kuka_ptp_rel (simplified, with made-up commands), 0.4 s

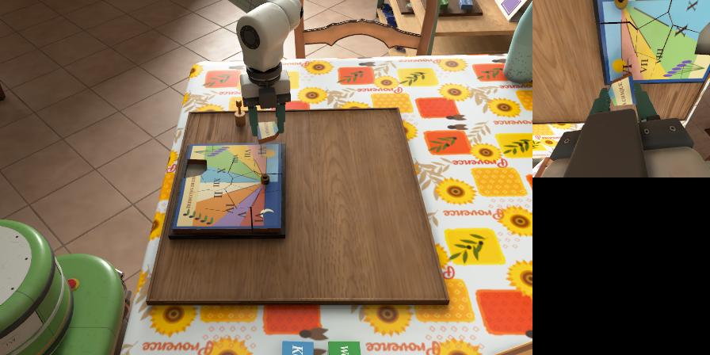R joints -76 73 114 106 -66 -73 44, 678 125 73, 0 0 -100, -99 -16 0, 45. Torso joints 491. Base. Camera 730 -780 759, -5 74 -68, 100 3 -4

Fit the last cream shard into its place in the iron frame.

PTP_REL {A1 -3.82, A2 -0.09, A3 7.42, A4 15.74, A5 8.18, A6 -1.64, A7 -8.61}
GRIP(35.0)
